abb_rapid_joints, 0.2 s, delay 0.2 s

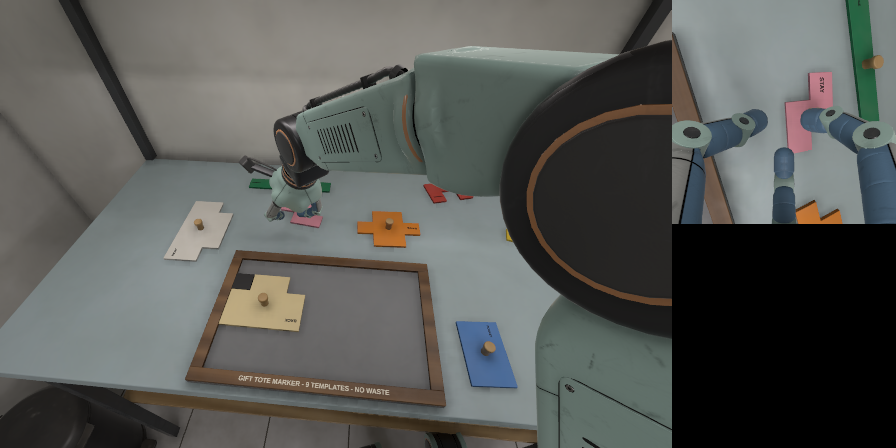R joints -22 11 97 -8 32 80, 550 213 84, 43 17 -89, 56 -82 11, 32, tips 0 -24 146, 21 12 147, -21 12 146. Torso joints 83. Base. Camera 80 196 528, 67 -12 -73, -17 -99 0
MoveAbsJ [-22.1,11.4,97.4,-7.8,31.9,79.9], vmax, fine, tool0;
g_MoveTo 32.0;
Set_thumb [0.0,-23.7,146.5];
Set_index [21.0,11.8,146.8];
Set_middle [-20.9,12.1,146.2];
Set_torso [82.6];
Set_base [0.0,0.0,0.0];

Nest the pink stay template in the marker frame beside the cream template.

MoveAbsJ [-18.6,34.0,57.0,-4.1,72.4,63.3], vmax, fine, tool0;
g_MoveTo 31.9;
Set_thumb [0.0,-23.1,146.0];
Set_index [21.2,11.8,146.7];
Set_middle [-20.9,12.3,146.2];
Set_base [0.1,0.1,0.0];
